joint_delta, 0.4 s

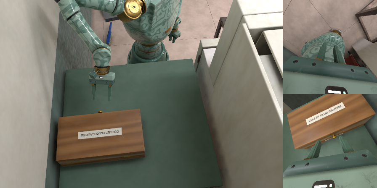R joints 53 141 -82 137 55 -45 -75, 209 -622 1024, 35 -54 -76, -84 -54 0, 60. L joints -20 36 -52 86 10 -50 -24, 38 255 515, -1 1 -100, 99 -16 -1, 24. Torso joints 322. Base. Camera 738 -955 2086, -32 38 -87, 78 62 -2

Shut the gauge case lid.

R459523649521667445470500 L500500500500499500500500 B500500500
